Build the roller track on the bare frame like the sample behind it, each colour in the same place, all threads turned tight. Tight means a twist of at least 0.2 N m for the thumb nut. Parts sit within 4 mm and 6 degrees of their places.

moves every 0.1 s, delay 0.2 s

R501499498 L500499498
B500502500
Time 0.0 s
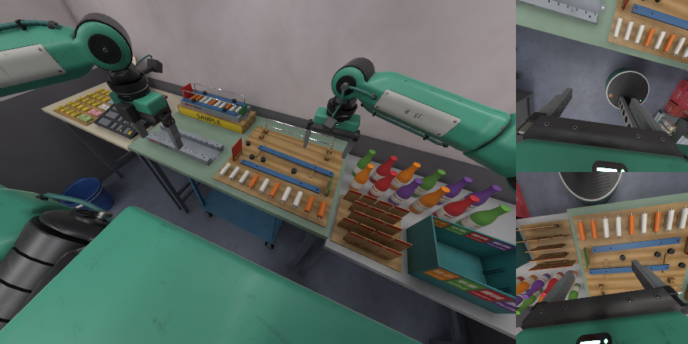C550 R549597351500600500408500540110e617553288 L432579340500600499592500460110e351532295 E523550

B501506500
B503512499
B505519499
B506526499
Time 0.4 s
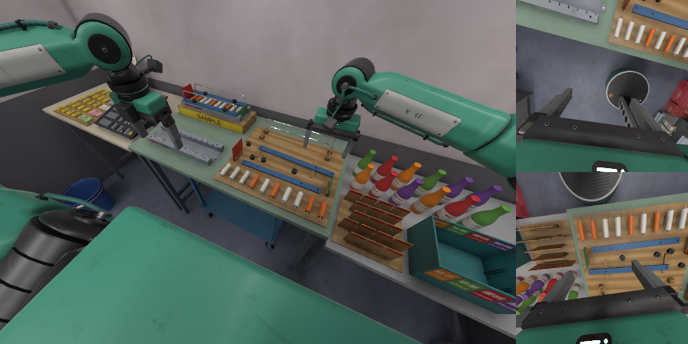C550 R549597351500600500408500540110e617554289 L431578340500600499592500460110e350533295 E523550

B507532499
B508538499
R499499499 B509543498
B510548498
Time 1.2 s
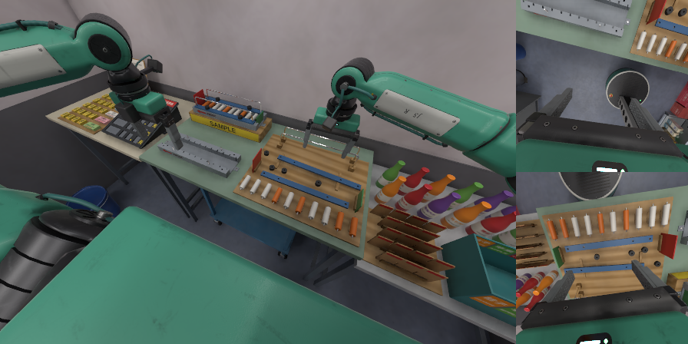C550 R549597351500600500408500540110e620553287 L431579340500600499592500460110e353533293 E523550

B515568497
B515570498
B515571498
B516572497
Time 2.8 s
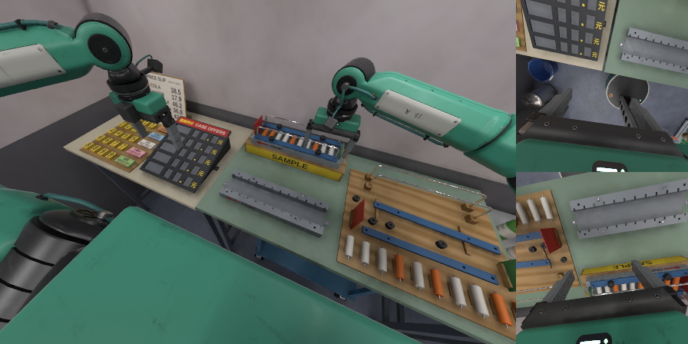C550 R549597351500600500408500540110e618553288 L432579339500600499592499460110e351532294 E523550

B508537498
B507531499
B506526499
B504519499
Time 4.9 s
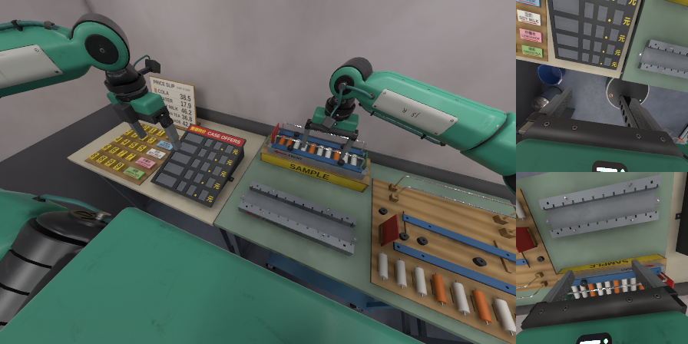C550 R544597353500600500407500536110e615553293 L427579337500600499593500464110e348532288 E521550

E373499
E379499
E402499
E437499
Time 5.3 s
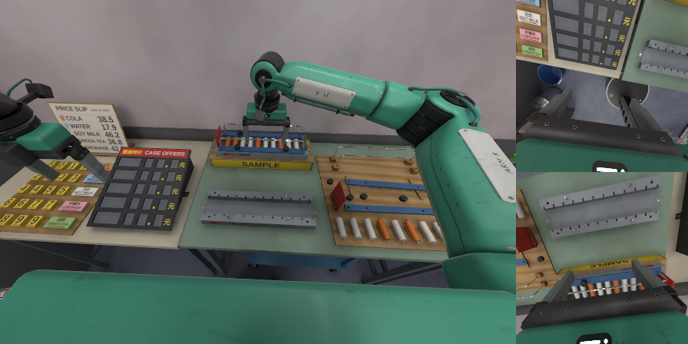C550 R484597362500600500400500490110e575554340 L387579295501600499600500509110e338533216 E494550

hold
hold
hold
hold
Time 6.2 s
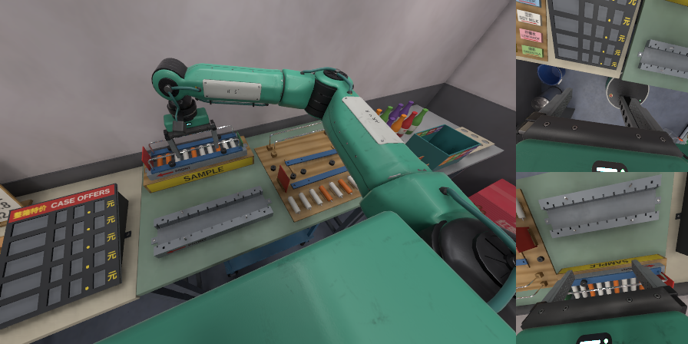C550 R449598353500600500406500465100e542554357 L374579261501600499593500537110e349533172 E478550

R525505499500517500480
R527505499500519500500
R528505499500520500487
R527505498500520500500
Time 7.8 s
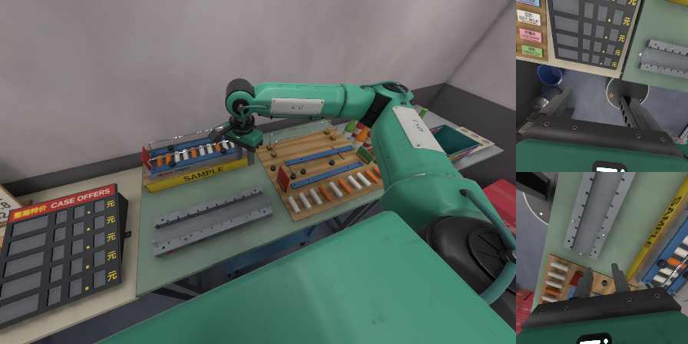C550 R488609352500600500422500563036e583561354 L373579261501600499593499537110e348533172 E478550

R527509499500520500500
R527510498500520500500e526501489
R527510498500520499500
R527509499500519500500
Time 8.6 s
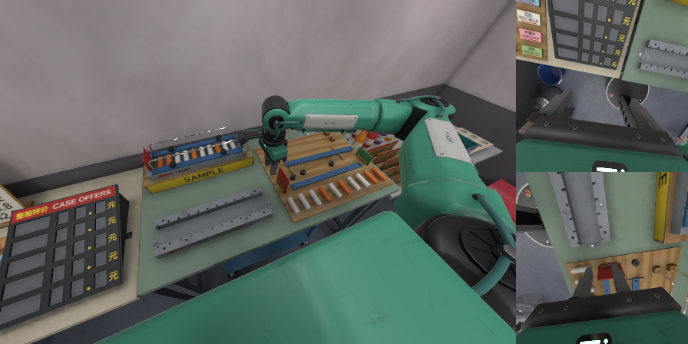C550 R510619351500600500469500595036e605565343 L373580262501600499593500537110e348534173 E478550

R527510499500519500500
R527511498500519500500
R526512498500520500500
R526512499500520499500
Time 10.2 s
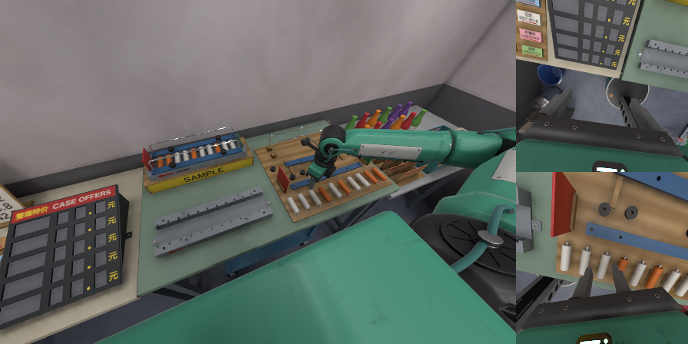C550 R554641350499600500575501566036e637565311 L373580262501600499593500537110e348534173 E478550

R525514498501518500500
R520511498500515500500
R514508498500511499500
R507503499
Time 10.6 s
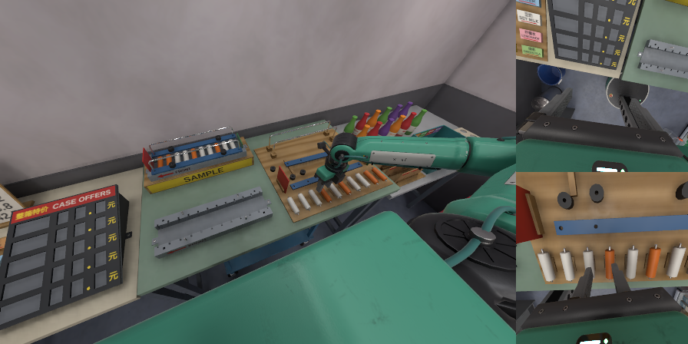C550 R564647350499600500590501543036e641562304 L373580262501600499593500537110e347534173 E478550

R503500500500501500500
R501499500
hold
hold
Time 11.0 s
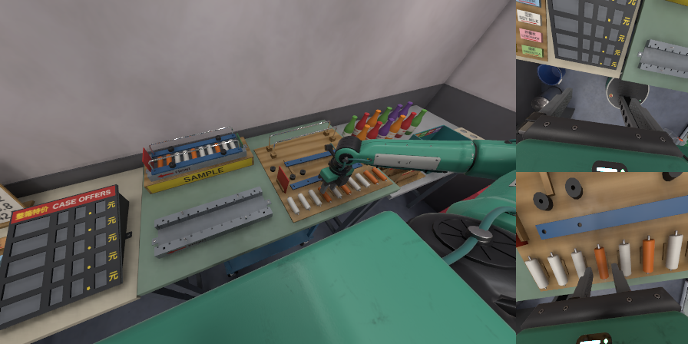C550 R567648350500600500593500537036e642562303 L373580262501600499593500537110e348534173 E478550

hold
R500499498
hold
hold
R500499499
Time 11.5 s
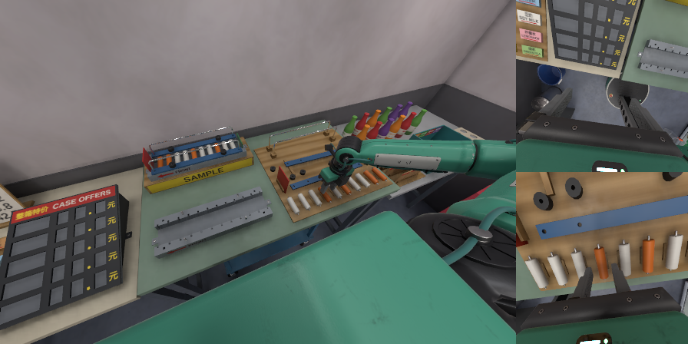C550 R567648349500600500593500537036e642562303 L373580262501600499593500537110e347534173 E478550

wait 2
R500504499
R500509499500501500500
R499514500
R499516500
R499515499
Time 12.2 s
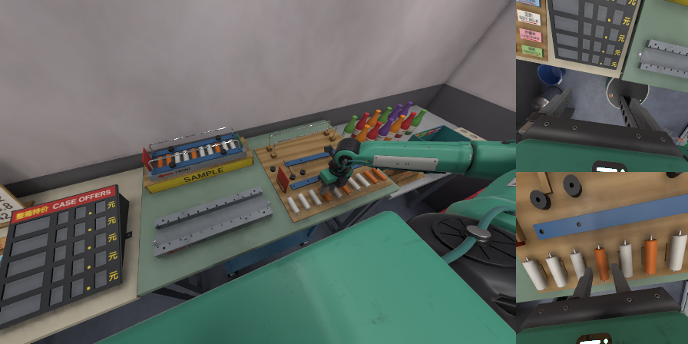C550 R567652350500600500593500536036e641563304 L373580262501600499593500537110e347534173 E478550

R500512499
hold
R500501499
hold
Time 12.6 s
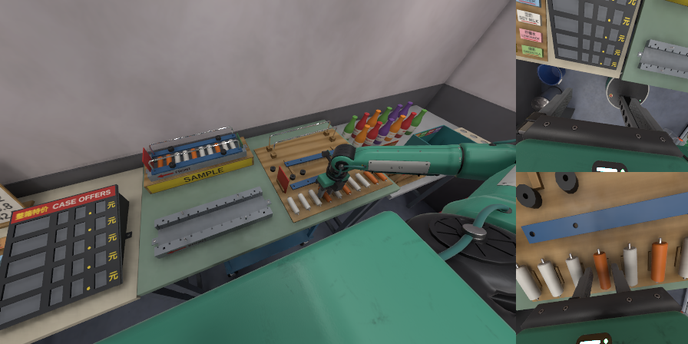C550 R567657349500600500593500536036e640565306 L373580262501600499593500537110e347534173 E478550

hold
R500499499500500500476
hold
hold
hold
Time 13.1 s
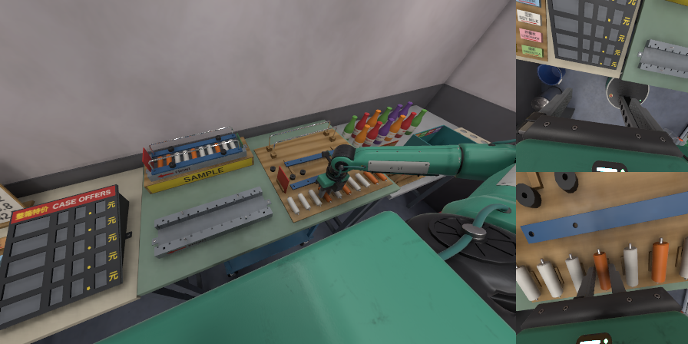C550 R567657350500600500593500536021e640565306 L373580262501600499593500537110e347534173 E478550

R500496499
R500490499
R495483498
R485477495
R472477491
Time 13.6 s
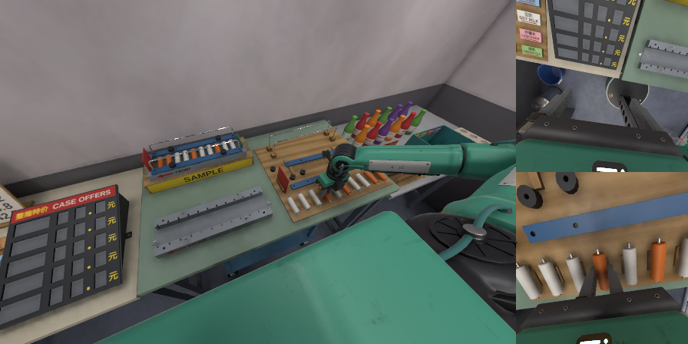C550 R566654349500600500593500536021e641564305 L373580262501600499593500537110e347534173 E478550

R458483487
R449489485
R446490485
R446491484e466517540
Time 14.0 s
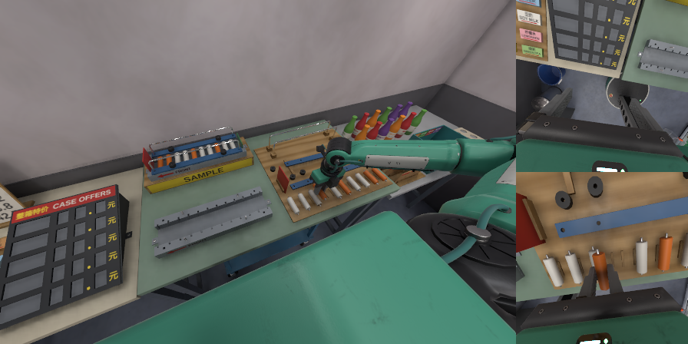C550 R553646346500600500593500536021e635568315 L373580262501600499593500537110e347534173 E478550

R446491483e461515541
R447492484e456516540
R447493484500500500500e452517538
R446494484e447517536
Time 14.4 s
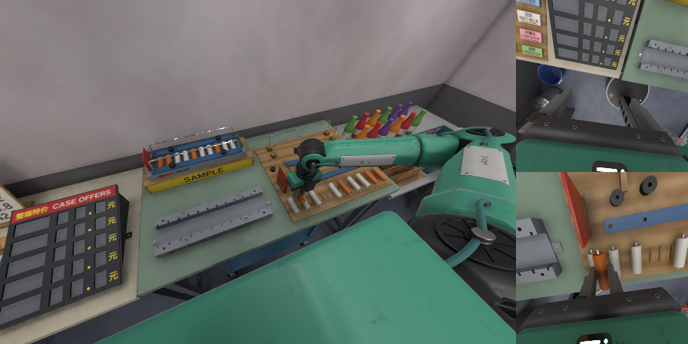C550 R527643338500600500593500536021e619575331 L373580262501600499593500537110e348534173 E478550

R446495484e444516533
R446495484e442515529
R446495484e440513525
R446496484e439511521
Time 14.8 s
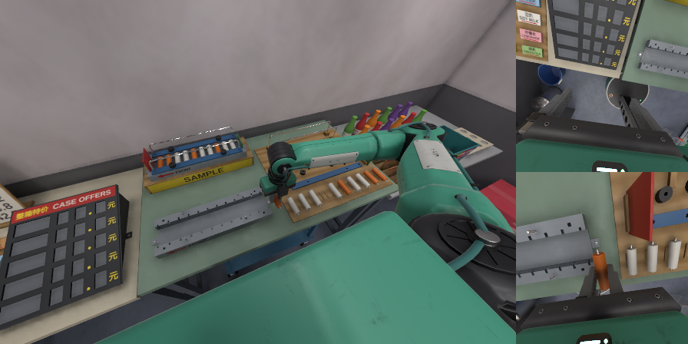C550 R507641333500600500593500536021e596582345 L373580262501600499593500537110e348534173 E478550

R447498484
R447498484
R448498484
R454499486
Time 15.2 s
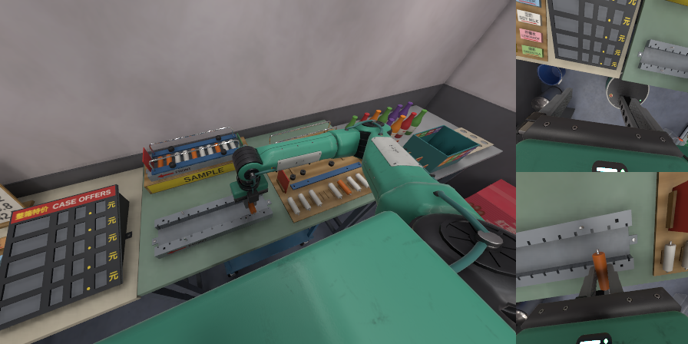C550 R484640326500600500593500536021e570587353 L373580262501600499593500537110e348534173 E478550

R464499489
R470500491
R471500491
R466501490
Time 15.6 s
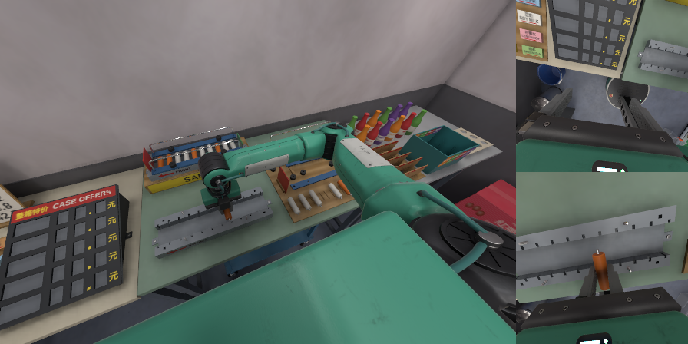C550 R466639321500600500593500536021e551589353 L373581262501600499593500537110e348534173 E478550

R457501487
R449502485
R446502484
R447503484
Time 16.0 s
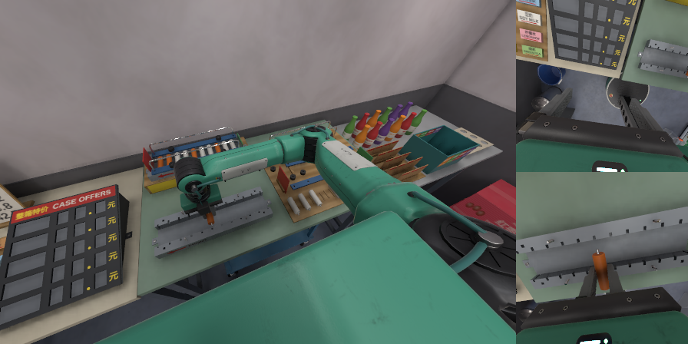C550 R449640316500600499593500536021e532591350 L373580261501600499593500537110e348534173 E478550

R448504484501500501500
R455507487
R465511490
R479515494
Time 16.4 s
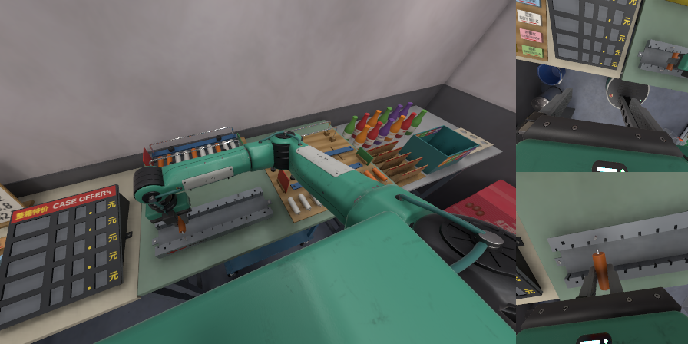C550 R426642310501600500593499536021e511591343 L374580262501600499593500537110e348533173 E478550

R492515497
R499511499
R501505500
hold
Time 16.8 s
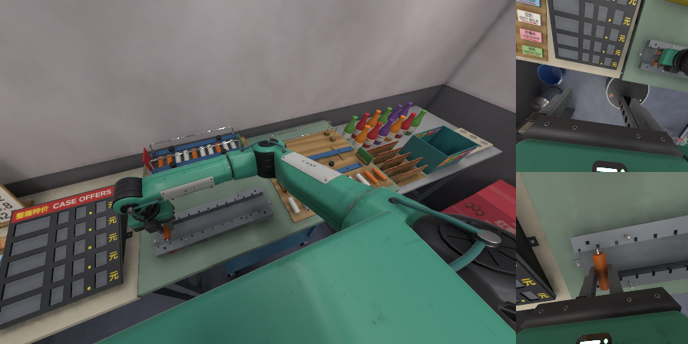C550 R418648308500600500593500536021e506593339 L374580262501600499593500537110e349533173 E478550

hold
hold
hold
hold
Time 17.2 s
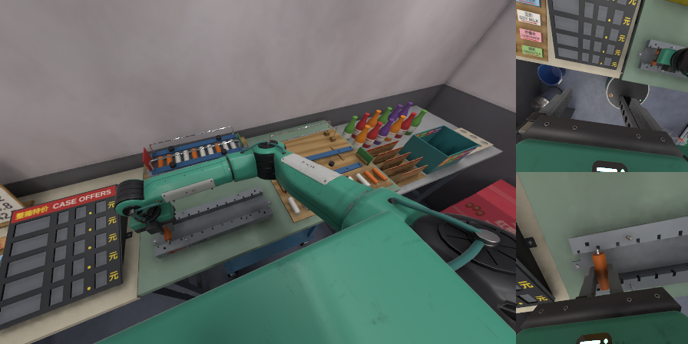C550 R418649308500600500593500536021e506594339 L374580262501600499593500537110e348534173 E478550

R503498500
hold
hold
hold
R501502499
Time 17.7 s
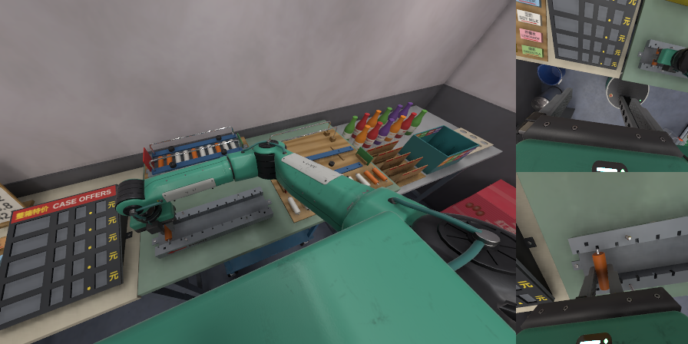C550 R419649308500600500593500536021e507594339 L374580262501600499593500537110e348534173 E478550

R500506499500500501500
R500509499
R501509499
R502508499
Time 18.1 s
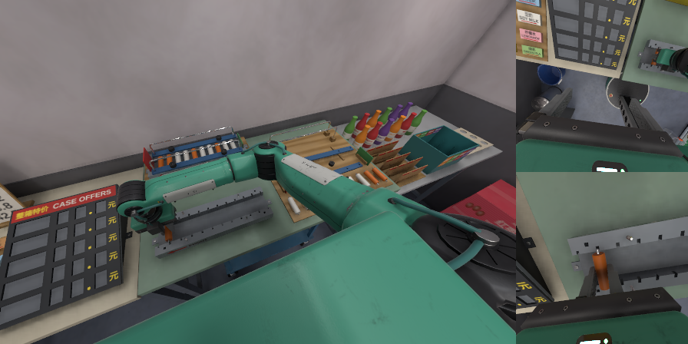C550 R418652308499600500593501536021e507595339 L374580262501600499593500537110e348534173 E478550

R501507500
hold
R501500500
hold
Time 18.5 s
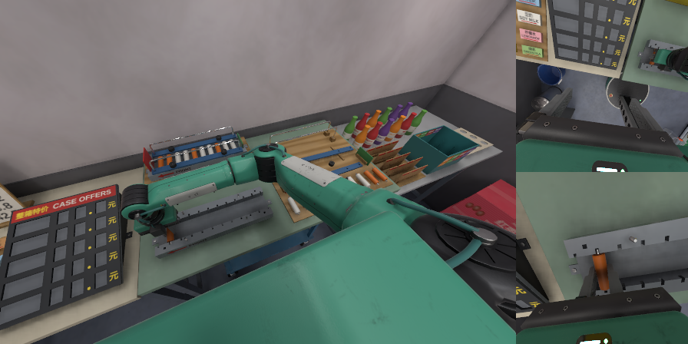C550 R418655308499600500593501536021e507596338 L374580262501600499593500537110e348533173 E478550

hold
R501499499500500500510
R501499499500500500508
hold
hold
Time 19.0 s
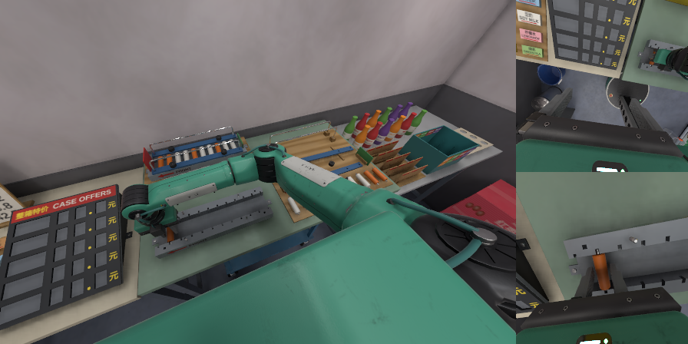C550 R418655308499600500593501536031e507596338 L374580262501600499593500537110e348534173 E478550

R501495500
R502489500
R506482501
R513477503
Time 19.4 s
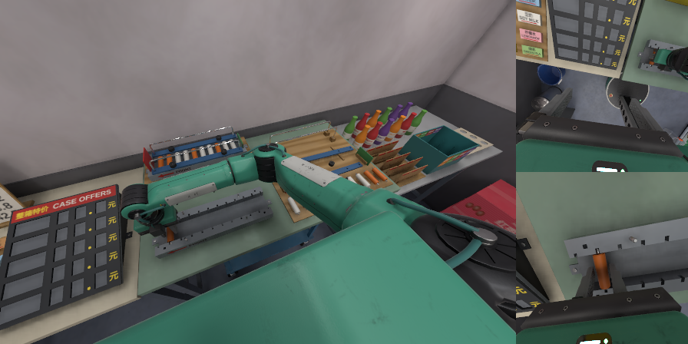C550 R418653308499600500593501536029e507595339 L374580262501600499593500537110e348534173 E478550

R526478507500500500506
R540485511
R550491514500500499506
R554494515
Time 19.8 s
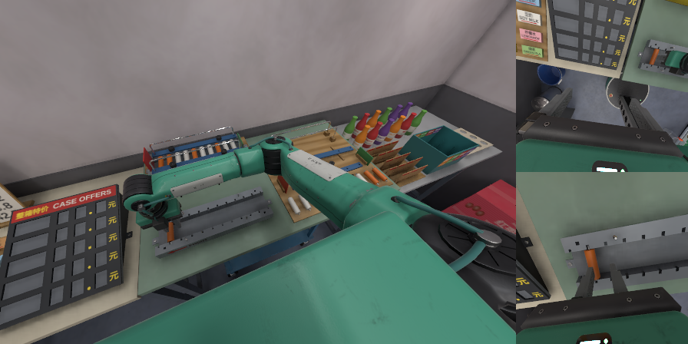C550 R428645311499600500593501536035e516592345 L374581262501600499593499537110e349534173 E478550

R554494515
R554495515
R554496514
R555496514
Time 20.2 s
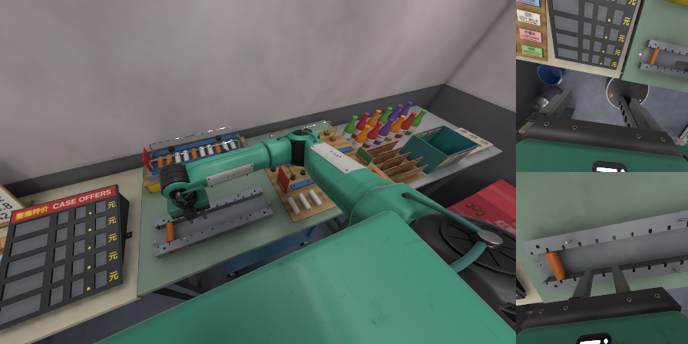C550 R450643317499600501593500536036e537591351 L374580262501600499593499537110e348534173 E478550

R555497515
R554497515e557490502
R554497515
R554497515
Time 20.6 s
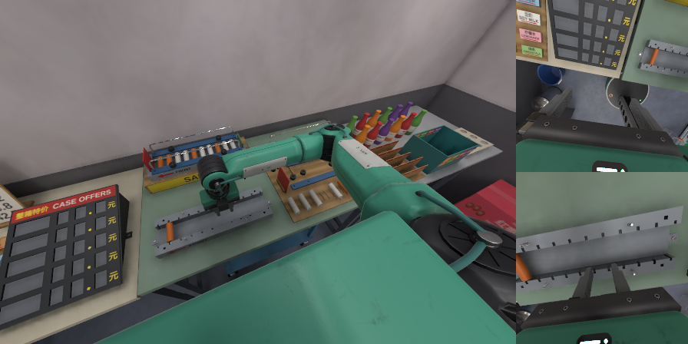C550 R473641324499600500593500536036e561588353 L373580262501600499593499537110e348534173 E478550

R554499515
R554499515
R552500514
R550500513
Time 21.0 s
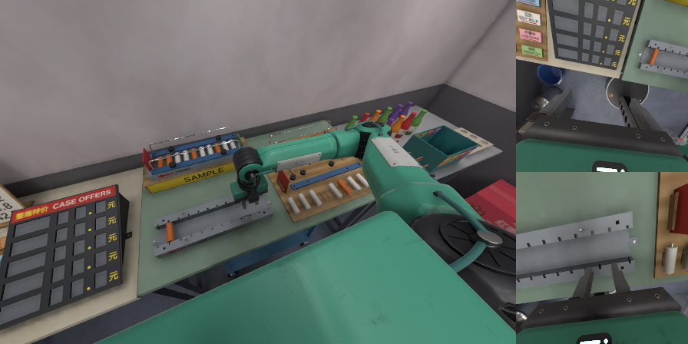C550 R495641330500600500593500536036e586584349 L373580262501600499593499537110e348534173 E478550

R542500512
R532500509e532488485
R528500507500499500500
R532500509
